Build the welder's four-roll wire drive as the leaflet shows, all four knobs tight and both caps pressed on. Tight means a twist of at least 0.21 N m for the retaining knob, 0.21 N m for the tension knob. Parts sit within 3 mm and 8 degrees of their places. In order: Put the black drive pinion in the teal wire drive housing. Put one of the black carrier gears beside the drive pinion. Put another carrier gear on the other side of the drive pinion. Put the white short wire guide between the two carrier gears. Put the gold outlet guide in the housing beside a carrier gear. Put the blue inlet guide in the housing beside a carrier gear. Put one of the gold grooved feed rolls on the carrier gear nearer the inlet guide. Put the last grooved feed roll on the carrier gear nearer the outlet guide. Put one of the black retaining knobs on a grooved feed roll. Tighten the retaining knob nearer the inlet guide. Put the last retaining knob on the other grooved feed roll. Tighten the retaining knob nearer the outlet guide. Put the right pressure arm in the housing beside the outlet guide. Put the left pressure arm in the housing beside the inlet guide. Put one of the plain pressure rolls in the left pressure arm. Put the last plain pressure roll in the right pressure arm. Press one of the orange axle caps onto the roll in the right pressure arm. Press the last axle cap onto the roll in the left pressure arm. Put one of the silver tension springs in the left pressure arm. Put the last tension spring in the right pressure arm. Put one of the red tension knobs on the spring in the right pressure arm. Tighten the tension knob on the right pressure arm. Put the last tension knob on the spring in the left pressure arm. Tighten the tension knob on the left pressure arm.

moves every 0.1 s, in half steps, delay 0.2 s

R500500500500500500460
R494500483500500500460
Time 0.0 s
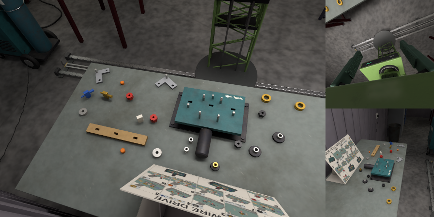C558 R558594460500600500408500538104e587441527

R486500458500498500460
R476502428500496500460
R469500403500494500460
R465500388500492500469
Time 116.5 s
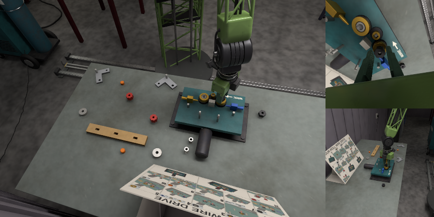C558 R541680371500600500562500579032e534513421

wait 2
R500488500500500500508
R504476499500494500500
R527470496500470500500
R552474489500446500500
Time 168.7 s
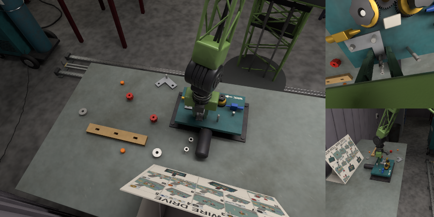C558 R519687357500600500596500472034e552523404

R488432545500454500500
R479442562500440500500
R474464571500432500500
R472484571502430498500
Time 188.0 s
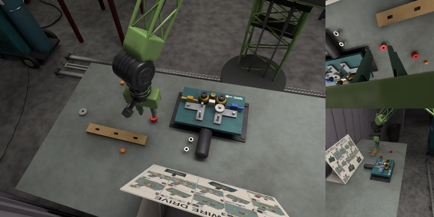C558 R465673351501600500404501527040e526539415

R389512484
R399526488
R413540488
R445544492
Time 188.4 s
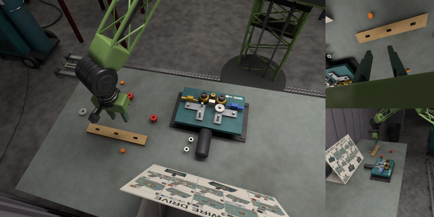C558 R440674348501600500404501527040e513559416

R476538497
R494518497
hold
hold
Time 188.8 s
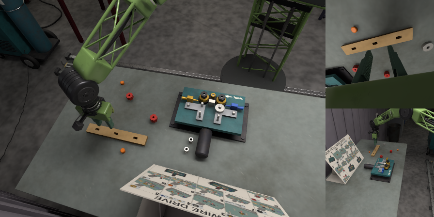C558 R429682347501600500404501527040e509572415

R502500500
B501499499
R500500500 B504491493
B509477483
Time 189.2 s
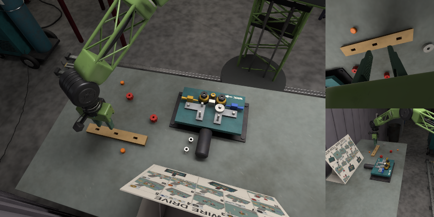C558 R429683347500600500404500527040e509572415

B514464475
B516460471
B515467475
B510480485
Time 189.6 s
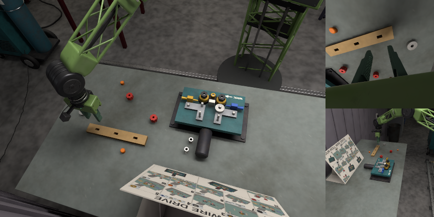C558 R407683363500600500405500533040e487572429

hold
hold
hold
hold
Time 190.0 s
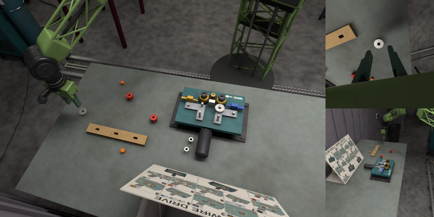C558 R392683374500600500407501536040e478572434

hold
hold
hold
R500526502500500500508
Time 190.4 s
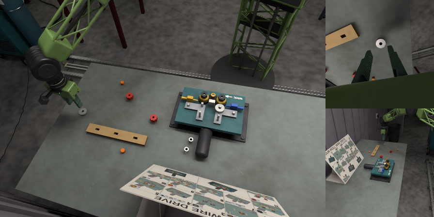C558 R393683374500600500407500536040e479572434

R499552504
R499570504
R502568502
R500558500
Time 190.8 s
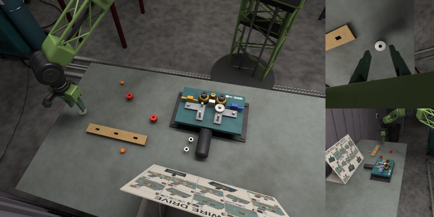C558 R392693374500600500407500536048e477578434

R500544500
R500522500
hold
R500502500
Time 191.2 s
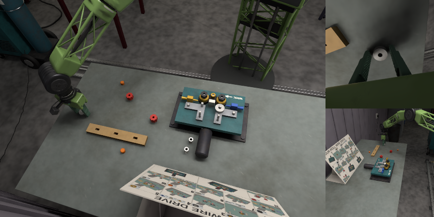C558 R392702374500600500407500536048e476585433

hold
R500500500500500500475
hold
hold
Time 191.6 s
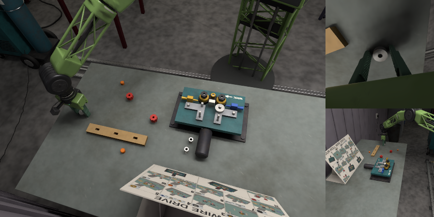C558 R392702374500600500407500536048e476585433

hold
hold
hold
hold
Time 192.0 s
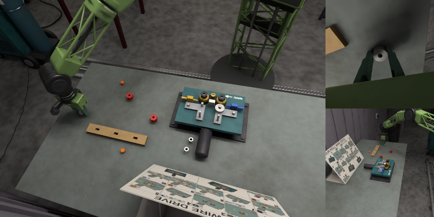C558 R392702374500600500407500536034e476585433

hold
R502474500
R506444501
R520414499
R537402497500498500500
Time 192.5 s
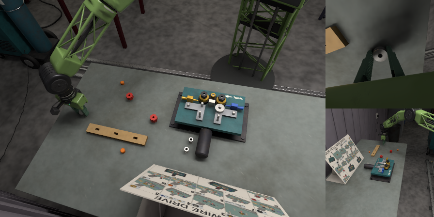C558 R393699374500600500407500536034e477580434

R565408495
R588428494
R604458492500498498500
R614480492500496498500
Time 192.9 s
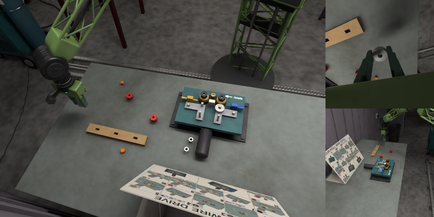C558 R404679374499600499406500535034e486555433

R618492492
R620496491502498500500
R618500490502496498500
R618500490
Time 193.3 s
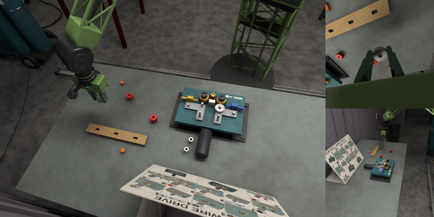C558 R429675372499600499406500534034e499536429

R618500492500498498500
R618498492500496500500
R618498490
R617498490500498498500
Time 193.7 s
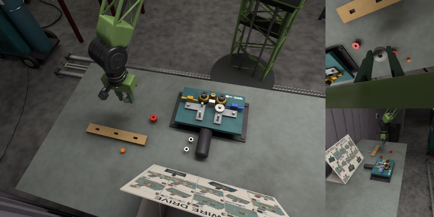C558 R456675370500600500405500531034e512525425

R616500492500498498500
R618500492500498498500
R618500490500496498500
R617498490
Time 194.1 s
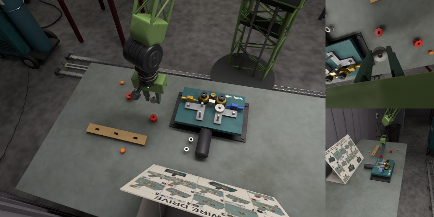C558 R482675368500600500404500529034e526517419

R610500491
R602502492500498500500
R583502496
R567504497
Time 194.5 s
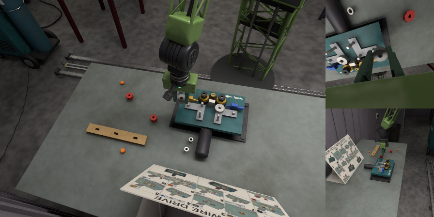C558 R508675366500600500404500528034e541511414

R545508496
R527508498
R512504500
hold
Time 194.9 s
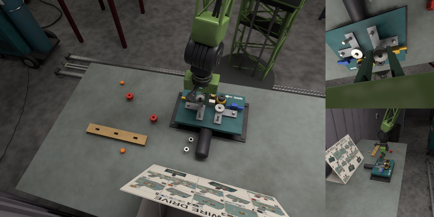C558 R521677365500600500404500527034e547510411

hold
hold
R500510500
R500518500502500500500
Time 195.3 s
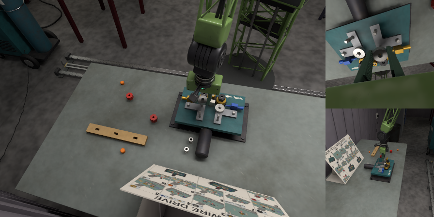C558 R522677365500600500404500527034e547510411

R500518498
R500512498
R500516500
R500526500
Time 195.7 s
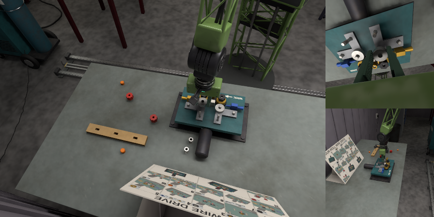C558 R522680365500600501404500527034e546513409

R500526500
R500520500
R500510500
hold
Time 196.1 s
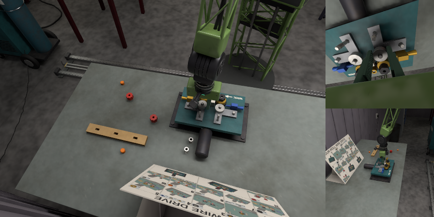C558 R522686365500600500404500527034e545517406

hold
R498502500500500500510
R498502500500500500505
hold
hold
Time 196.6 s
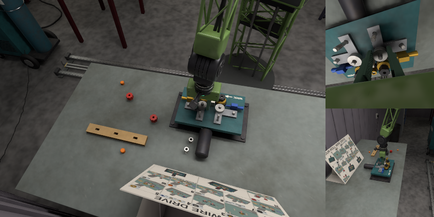C558 R522686365500600500404500527038e545518406

hold
hold
R500478500
R495458503
R467448520
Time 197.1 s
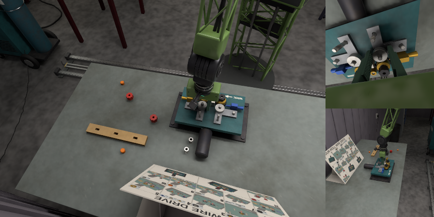C558 R521686365500600501404500527039e545516407

R432452537
R406466549
R399484555
R395496554
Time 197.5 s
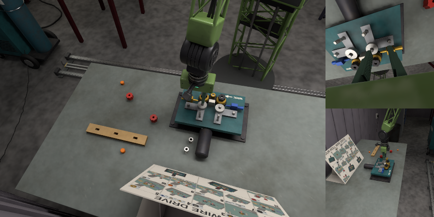C558 R511675371500600500404500527039e538509417

R395500558
R395500560
R393502556
R393502556
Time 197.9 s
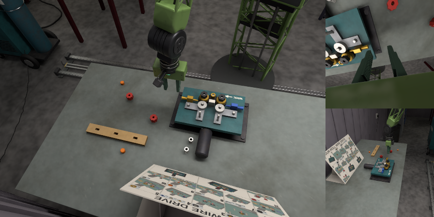C558 R488674383500600500404500527039e523511428

R393500558
R395500558
R395500558
R395510556
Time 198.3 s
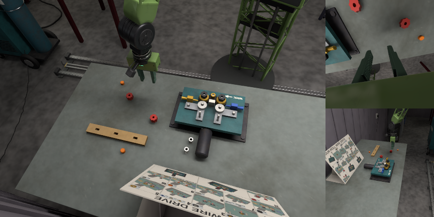C558 R464674396500600500404500527039e509514439

R399524555
R413546546
R432564537
R458570522
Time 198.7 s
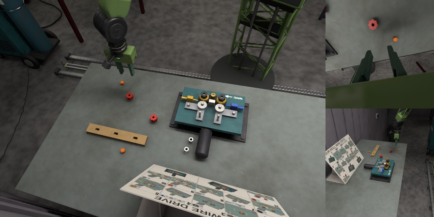C558 R441678408500600500404500527039e494523448

R480562511
R494546503
R496530499
R500516500
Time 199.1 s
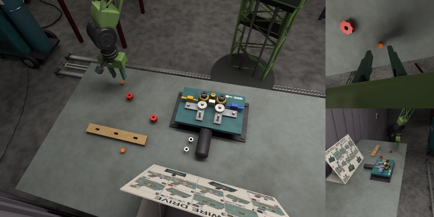C558 R433692413500600501404500527039e487534448

hold
hold
hold
R500512500500500500491
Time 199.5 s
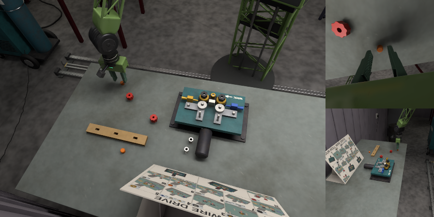C558 R433695413500600500404500527039e486535447

R500526500
R500532500
R500528500
R500522500
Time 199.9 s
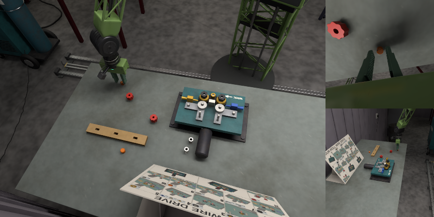C558 R433699413500600501404500527030e485539446

R500516500
hold
hold
hold
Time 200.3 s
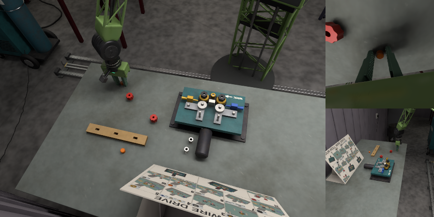C558 R433703413500600501404500527030e484542446

hold
R500500500498500500477
hold
R500500500500500500500
hold
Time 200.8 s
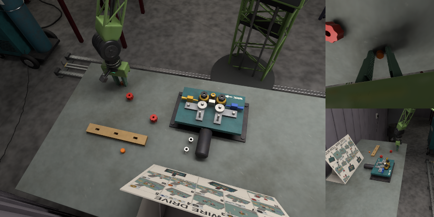C558 R433703413500600500404500527021e484541446

hold
hold
hold
hold
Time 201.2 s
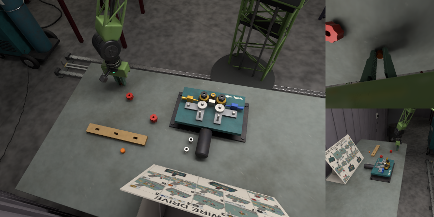C558 R433703413500600500404500527017e484541446

R502474500
R504446499
R517418492
R533406482
R557412470
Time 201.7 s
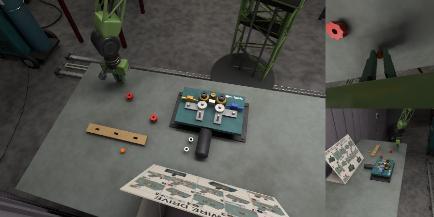C558 R434695413500600500404500527017e488533447

R576430460
R590458452
R598478447
R601494445
